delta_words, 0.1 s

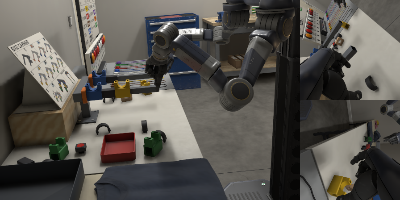R 32 452 1728, -57 78 -25, 40 -1 -92, 54, tips 15 -1 124, 15 95 125, 6 43 74, -10 41 65, -21 39 59. L -3 361 1169, -26 97 -2, 5 0 -100, 39, tips 15 -10 124, 15 -83 125, 6 -44 74, -10 -40 66, -21 -39 59. Base. Camera 560, -3 34 94, 100 8 0

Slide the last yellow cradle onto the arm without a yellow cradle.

R left 1 up 1 near 2 cw 1 close 5t500505500i500495500m500500500r500500500l500500499 L right 1 up 1 close 1t500500500i500500500m500500500l500500500 B500500500
